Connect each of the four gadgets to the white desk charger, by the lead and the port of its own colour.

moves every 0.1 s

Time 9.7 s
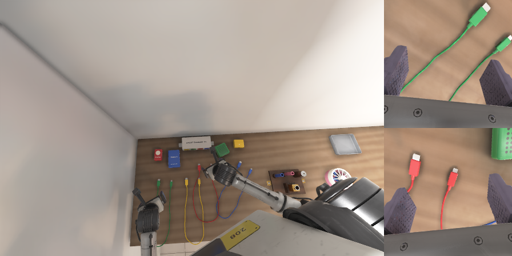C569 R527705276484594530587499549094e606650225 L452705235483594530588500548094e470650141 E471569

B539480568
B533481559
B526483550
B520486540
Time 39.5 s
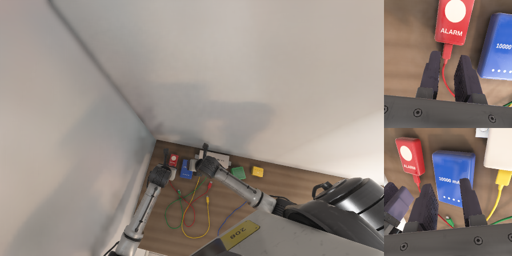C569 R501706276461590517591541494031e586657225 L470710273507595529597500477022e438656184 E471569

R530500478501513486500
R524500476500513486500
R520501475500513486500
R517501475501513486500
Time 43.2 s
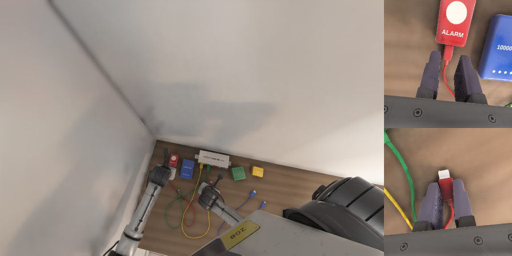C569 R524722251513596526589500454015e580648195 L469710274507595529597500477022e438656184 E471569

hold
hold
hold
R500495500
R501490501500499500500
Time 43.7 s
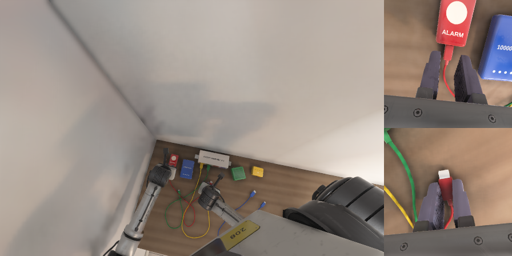C569 R524721251513596526589500454015e580648195 L469710274507595529597500477022e438656184 E471569

R503486504500496500500
R506485508500492499500e515501507
R509488513500488499500
R511492517500485500500
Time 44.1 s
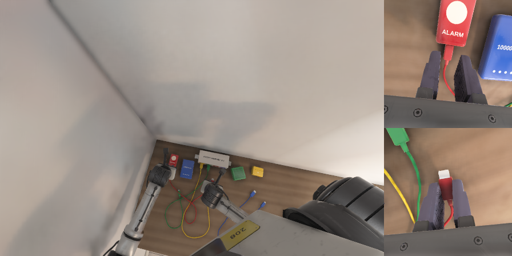C569 R527715255510596527594500467015e586648197 L469710274507595529597500477022e438656184 E471569

R512498521500486500500
R511503522500489500500
R508506522500493500500
R505507520
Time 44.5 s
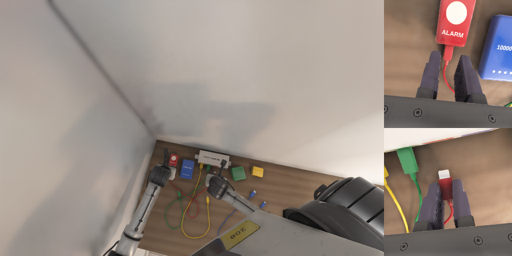C569 R531717264506596529598500480015e593650206 L469710274507595529597500477022e438656184 E471569

R503505515500499500500
R502503509
hold
hold
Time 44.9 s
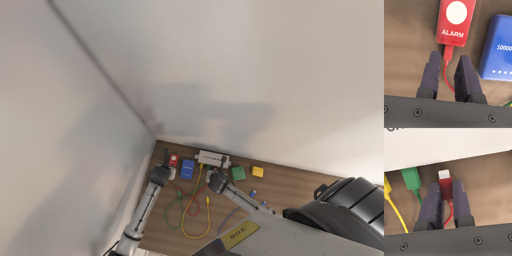C569 R531718267506596528598500481015e593651209 L469710274507595529597500477022e438656184 E471569

R500500500
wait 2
R501500501
R501500503
R501500506501500500500
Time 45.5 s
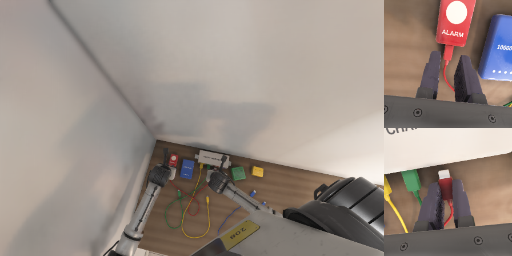C569 R532718268506596529598500481015e593651210 L469710274507595529597500477022e438656184 E471569

R502500508
R502500509
R502500510
R501499511
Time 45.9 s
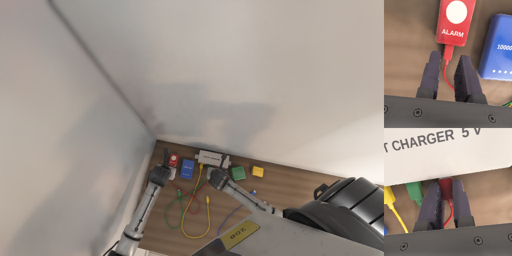C569 R532718271506596529598500481015e593652212 L469710274507595529597500477022e438656184 E471569

R501499513
R501499514
R501499513502500500500
Re502501507
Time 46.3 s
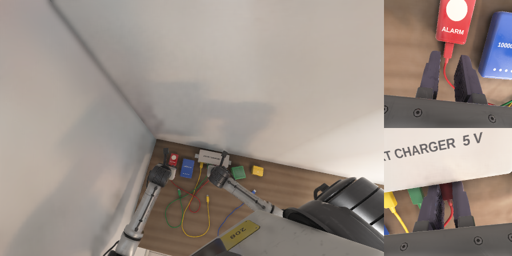C569 R532718273506596528598499480015e593652214 L469710273507595529597500477022e438656185 E471569

hold
R500499510
R500499508
R500500505
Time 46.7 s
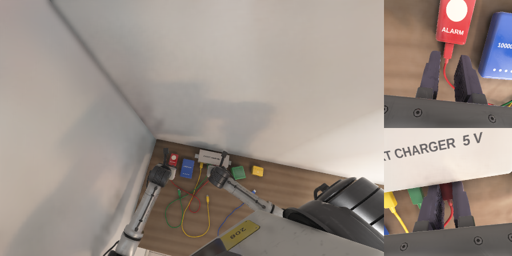C569 R532718273506596528598499480015e593652214 L469711273507595529597500477022e438656185 E471569

R500500502
R500500500
R500500498
hold
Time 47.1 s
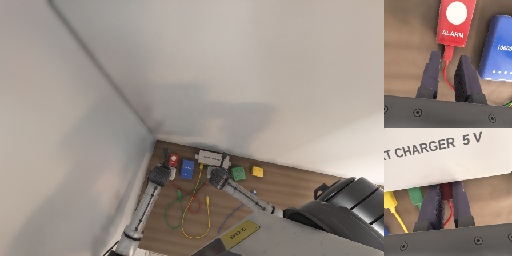C569 R532718272506595530598500480015e593652213 L469710274507595529597500477022e438656184 E471569

hold
hold
R500500498500500500510
R500500498500500500508
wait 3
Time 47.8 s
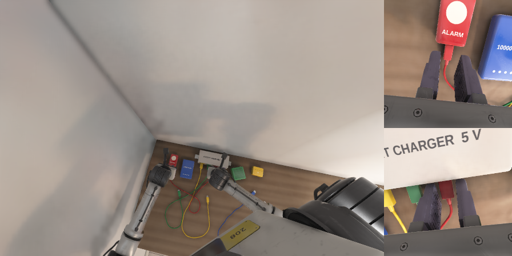C569 R533718272506595530598500481023e594652212 L469710274507595529597500477022e438656184 E471569

hold
R500497500
R500492500
R505487497500502500500
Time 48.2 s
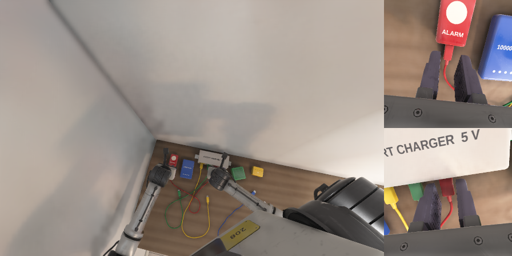C569 R533716272506595530598500480023e594651212 L469710274507595529597500477022e438656184 E471569

R512484492500505500500
R522487485499509500508
R531493479499513500500
R536498475500515500500e518480471
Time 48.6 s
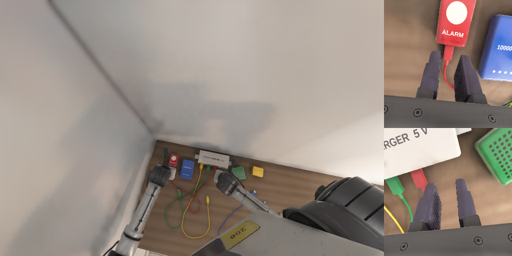C569 R543711265510596528594500466024e598647204 L469710274507595529597500477022e438656184 E471569

R539500473500516500500e519478471
R540501474500516500500
R540501474500516500500
R540501473499517500500
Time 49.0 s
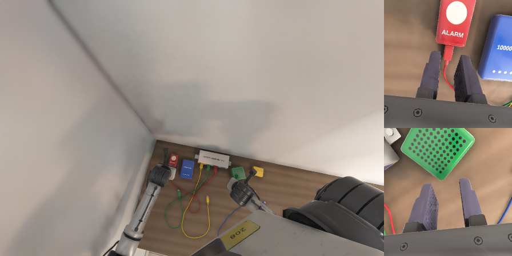C569 R560711254516596524583500445031e606637191 L469710274507595529597500477022e438656184 E471569

R540500472499517500500
R538502474500515500500e512474478
R536505475500512500500
R530507480500508500500
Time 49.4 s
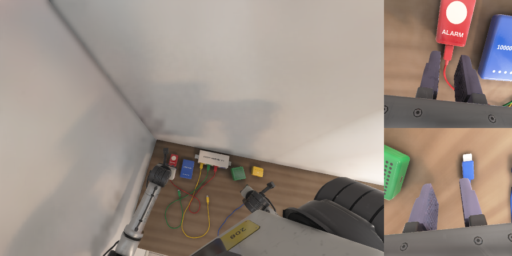C569 R576713243521596520570500429031e610626182 L469710274507595529597500477022e438656184 E471569

R521507486500505500500
R511506492
R504503497
hold
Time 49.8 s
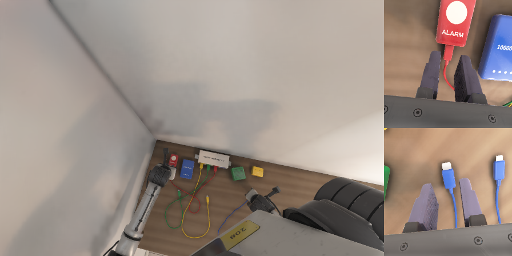C569 R580715240521596519568500427031e612623179 L469710274507595529597500477022e438656184 E471569

hold
R501505500
R501510501500501500500
R502515501
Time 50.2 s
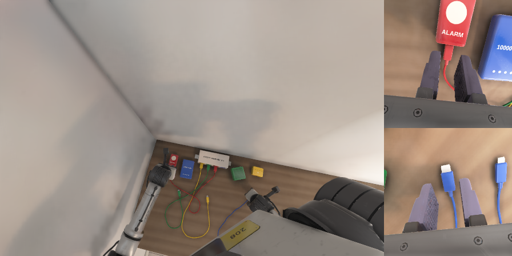C569 R581717240521596519567500426031e611623180 L469710274507595529597500477022e438656184 E471569

R501516501500501500500
R501513500
R500507500
R500503500
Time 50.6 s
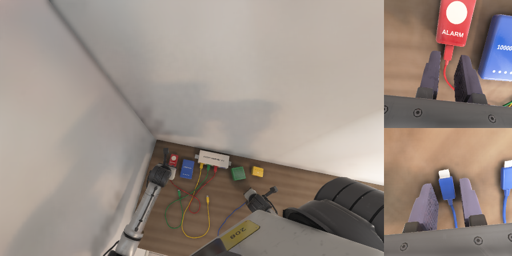C569 R581722240521596519567500426031e609626181 L469710274507595529597500477022e438656184 E471569

hold
hold
R500500500500500500469
hold
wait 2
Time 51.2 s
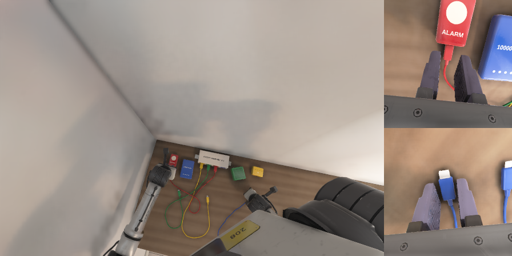C569 R581722240521596519567500426020e609626181 L469710274507595529597500477022e438656184 E471569

hold
hold
hold
hold
R500495500e505498501
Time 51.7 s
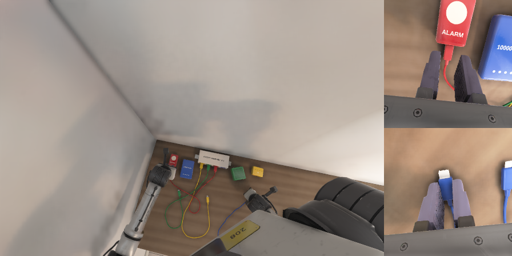C569 R581722240521596519567500426015e609626181 L469710274507595529597500477022e438656184 E471569

R498489501500499500500
R491486503500496500500
R481486505500492500500
R469489508500487500500
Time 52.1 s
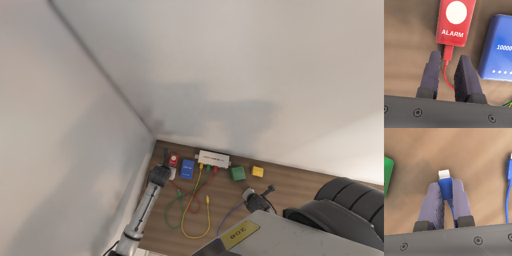C569 R575716242520596521573500432015e611625181 L469710274507595529597500477022e438656184 E471569

R462494510500484500500
R458497512500482500500
R456498512500481500500e493520519
R456498512500481500500
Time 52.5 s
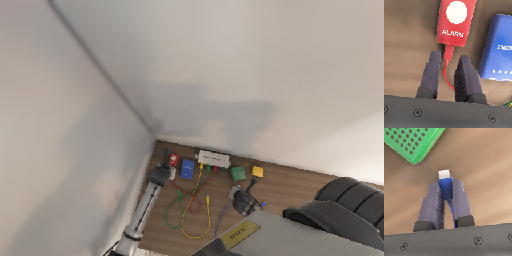C569 R557715247514596525589500454015e607632187 L469710274507595529597500477022e438656184 E471569

R458498512500481500500
R460499513500482501500
R465501515500484501500
R477504521500489500500
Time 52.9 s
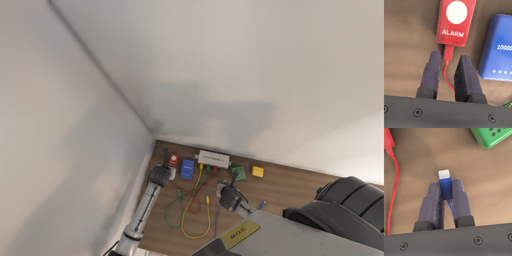C569 R542715252507596528597500477015e602641195 L469710274507595529597500477022e438656184 E471569

R489506527500494500500
R499506528499497500500e500512525
R504505525e503509522
R504504518
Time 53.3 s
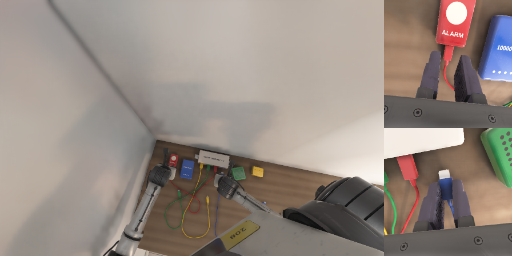C569 R541717264506596528598500481015e601646205 L469710274507595529597500477022e438656184 E471569

R502502510
R501501504
hold
hold
hold
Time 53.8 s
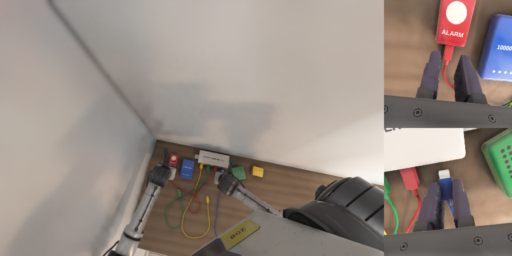C569 R541718265506596528598500481015e601647207 L469710274507595529597500477022e438656184 E471569

R500500501501500500500
R500500503
R501500506501500500500
R501500508
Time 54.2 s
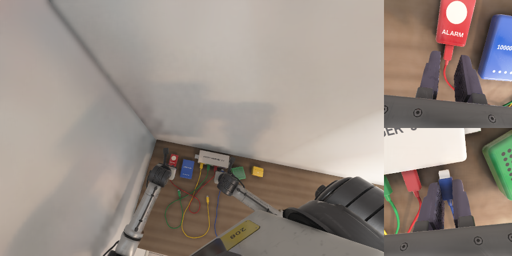C569 R541718267506596529598500481015e601647207 L469710274507595529597500477022e438656184 E471569

R502500509
R502500510
R502499511
R501499513501500500500
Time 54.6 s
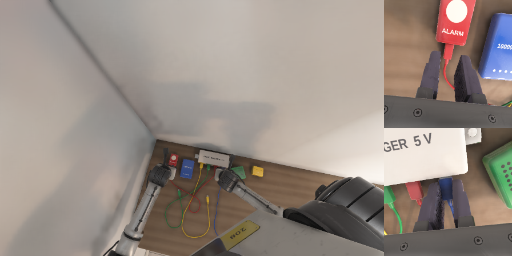C569 R542718269506596528598500481015e601648210 L469710274507595529597500477022e438656185 E471569

R501499515
R501499516
hold
hold
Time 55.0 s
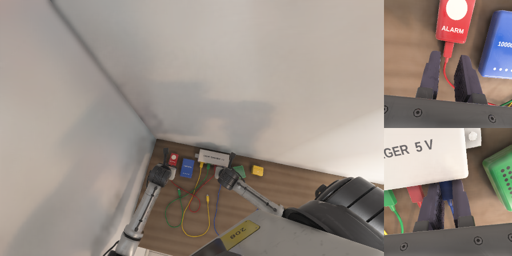C569 R542717271506596527598500480015e601648211 L469710273507595529597500477022e438656185 E471569

R500499511
R500499508
R500499505
R499500501
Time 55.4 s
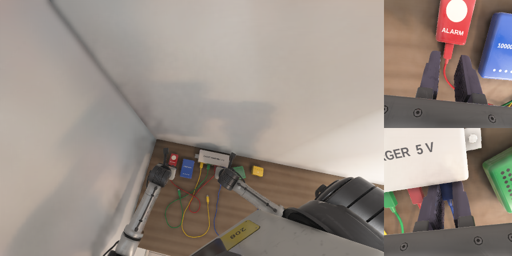C569 R542717271506596528598500480015e601648211 L469710274507595529597500477022e438656185 E471569

R499500499
R499500498
L500500500
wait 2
R499500498500500500510
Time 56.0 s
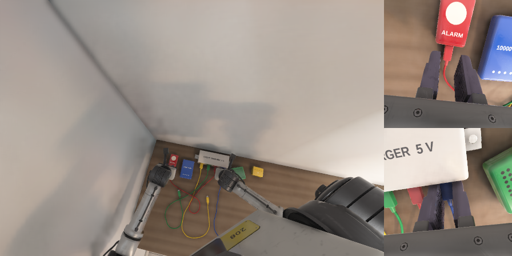C569 R542718270506595529598500480015e601648209 L469710274507595529597500477022e438656184 E471569

R499500498500500500508
hold
hold
R500497499
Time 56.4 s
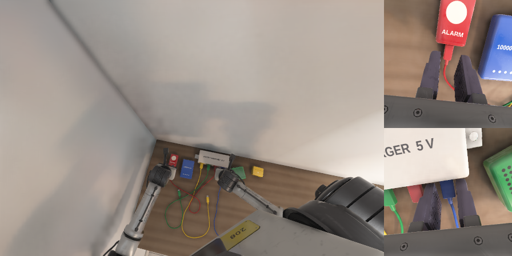C569 R542718270506595529598500480023e601648209 L469710274507595529597500477022e438656184 E471569

R500491498
R496486492500499500505
R491484483499497500500e502496492
R484488472498496500500e499495488
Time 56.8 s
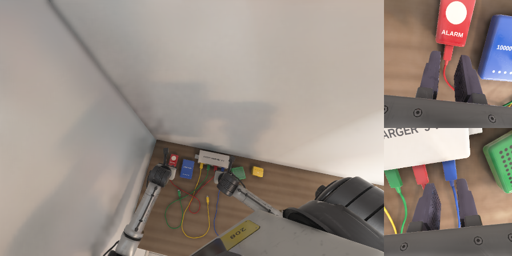C569 R539712265505596529599500483028e602647207 L469710274507595529597500477022e438656184 E471569

R479494462498494500500
R474499454498493500500
R473501451498492501500
R474503453498493501500
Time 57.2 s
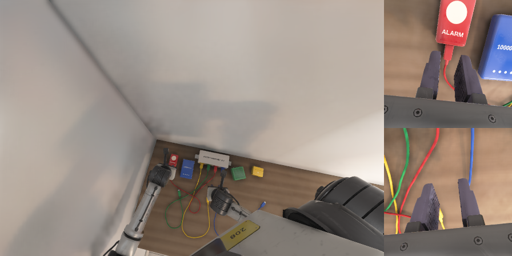C569 R529711246501596526600500494028e598644198 L469710274507595529597500477022e438656184 E471569

R476506457498494500500e488496484
R479508464498496500500e488498488
R485508475e491499492
R492506485499499500500e494499495
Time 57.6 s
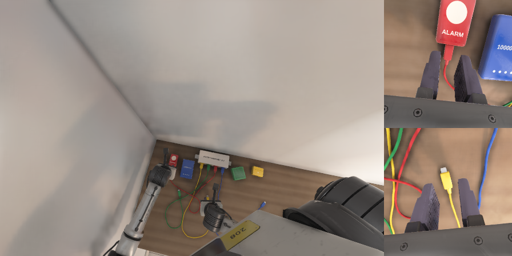C569 R521715232500597524600500498028e593643192 L469710274507595529597500477022e438656184 E471569

hold
hold
hold
hold
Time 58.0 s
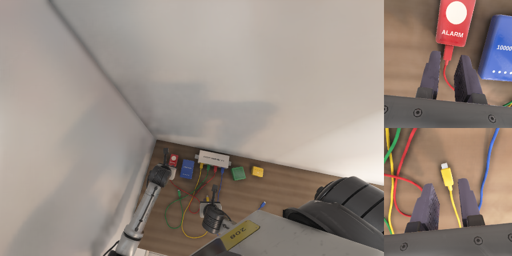C569 R521715231500597524600500499028e593643192 L469710274507595529597500477022e438656184 E471569

R500505501500499500500
R500510502500498500500
R500515503500497500500
R500516502500497500500
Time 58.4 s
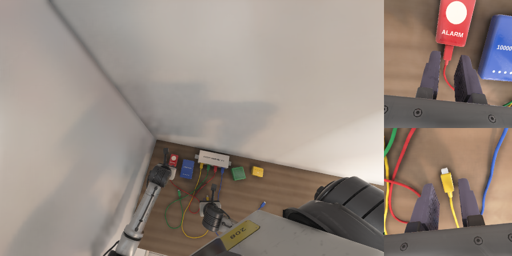C569 R521720232500597524600500502028e592644194 L469710274507595529597500477022e438656184 E471569

R500512501
R500507500
R500503500
hold
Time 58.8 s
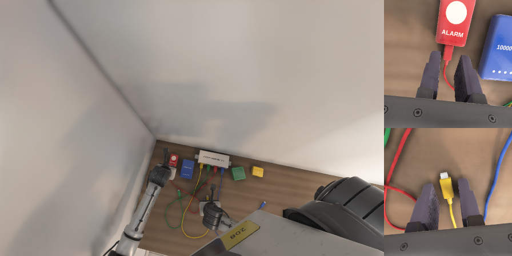C569 R521722232499597524600500503028e592645195 L469710274507595529597500477022e438656184 E471569

R500500500500500500472
hold
hold
hold
hold
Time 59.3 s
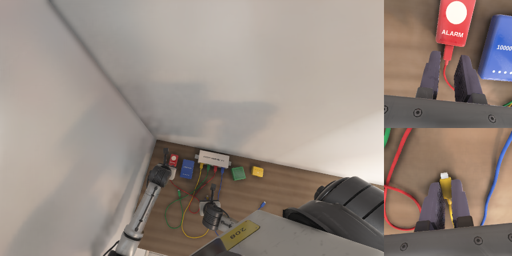C569 R521722232499597524600500503012e592645195 L469710274507595529597500477022e438656184 E471569

hold
hold
hold
R500494501 L503499500500498498478
R501486503500499500500 L506498501500496496500
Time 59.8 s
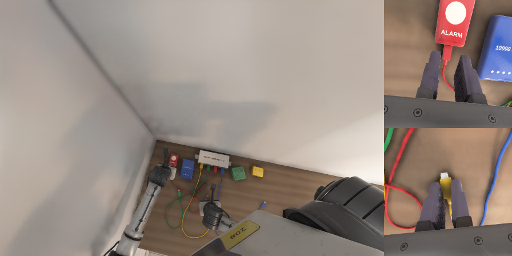C569 R521721233499597524600500503012e592645195 L470710274508595530598498479021e438656184 E471569

R503480512500495500500 L511497502500493492500
R505477523500492500500 L515497503500490489500
R507480538500488500500e518509530 L516496504501488488500
R508484548500484500500e520512543 L517495504501488487500
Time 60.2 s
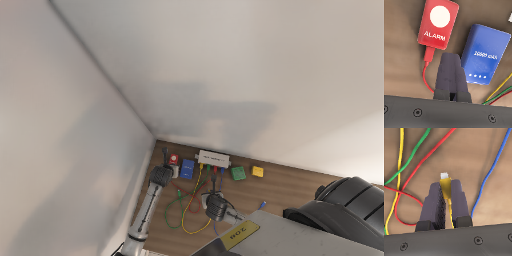C569 R523712244496597524599500517012e597646201 L476709275518593532598483493000e443657183 E471569

R509487554500482500500e520511550 L518495504501488487500
R509487555500482500500e519508552 L518495504501487487500
R510488553500483500500e518505552 L518496503500487487500
R509489548500484500500e516501548 L517495504500488487500
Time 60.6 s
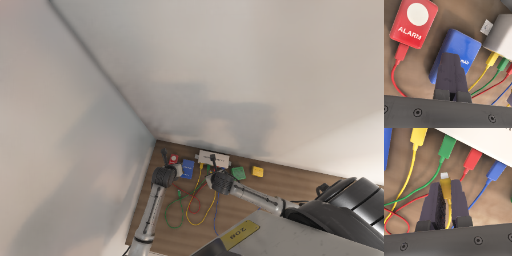C569 R527707267490597522591500542012e605650222 L484707277530588537593464511000e450659180 E471569

R507492537500488500500e512499537 L517495504501488487500
R504494524500492500500e508499525 L517495504501488487500
R502497510 L517495502501488487500
R501499503 L515495503501489488500
